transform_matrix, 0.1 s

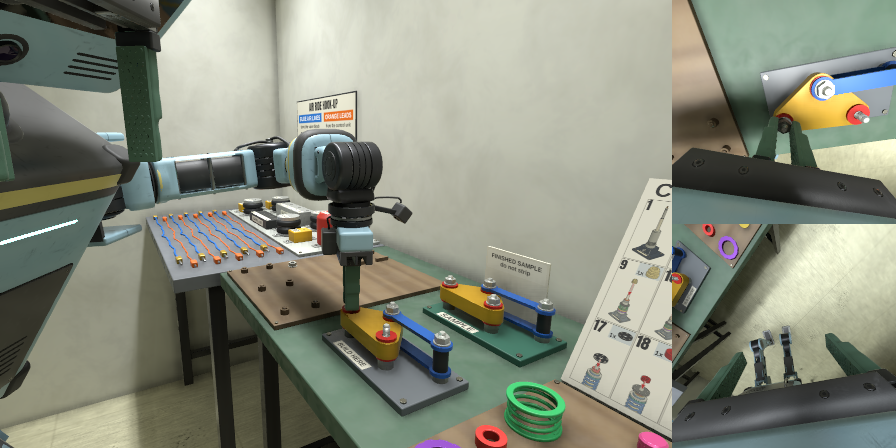R 398 -168 311, 0 0 -100, 0 -100 0, 110. L 523 213 64, 0 0 -100, 19 -98 0, 17. Base. Camera 558 -380 317, -9 97 -22, 100 9 -1
right matrix: 1.000 -0.002 -0.001 0.398 -0.002 -1.000 0.002 -0.168 -0.001 -0.002 -1.000 0.311; gripper: 0.110
left matrix: 0.981 0.193 -0.004 0.523 0.193 -0.981 0.000 0.213 -0.004 0.000 -1.000 0.064; gripper: 0.017
base: 0.000 0.000 0.000

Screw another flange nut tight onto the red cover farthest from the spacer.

right matrix: 1.000 -0.003 -0.001 0.398 -0.003 -1.000 0.002 -0.168 -0.001 -0.002 -1.000 0.311
left matrix: 0.966 -0.257 -0.003 0.523 -0.257 -0.966 0.001 0.213 -0.004 0.000 -1.000 0.064; gripper: 0.011
